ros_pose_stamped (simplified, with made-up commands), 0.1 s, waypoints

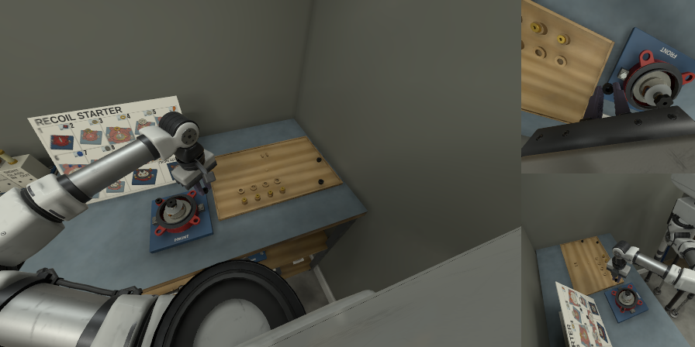R 620 34 102, 1 -1 -100, -60 80 -1, 18. Base. Camera 243 -25 573, 61 -21 -76, -32 -95 0
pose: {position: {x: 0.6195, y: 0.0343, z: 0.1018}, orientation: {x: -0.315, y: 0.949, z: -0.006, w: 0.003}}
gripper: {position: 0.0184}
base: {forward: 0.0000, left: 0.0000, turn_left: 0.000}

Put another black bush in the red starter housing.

pose: {position: {x: 0.5637, y: 0.0693, z: 0.1057}, orientation: {x: -0.303, y: 0.953, z: -0.005, w: -0.002}}
gripper: {position: 0.0090}
base: {forward: 0.0004, left: -0.0004, turn_left: 0.000}
